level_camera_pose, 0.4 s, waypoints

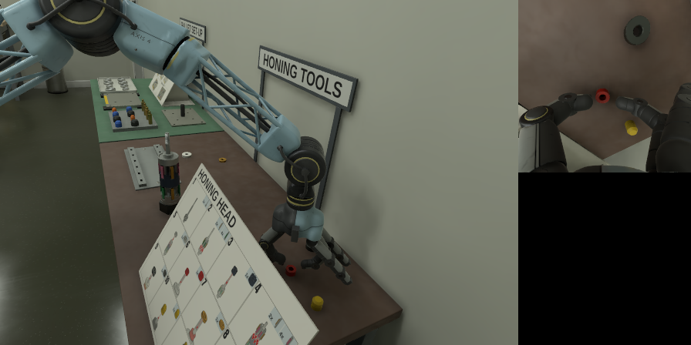R 131 553 562, 5 100 -2, 97 -6 -22, 36, tips 0 -31 158, 30 123 158, 0 28 160, -30 125 157. Camera 580, 4 48 88, 100 -9 0
R533638390505600498597494478036t500500500i500500500m500500500r500500500

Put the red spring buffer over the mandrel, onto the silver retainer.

R532643390505600499597495477031t500503500i500502499m500496500
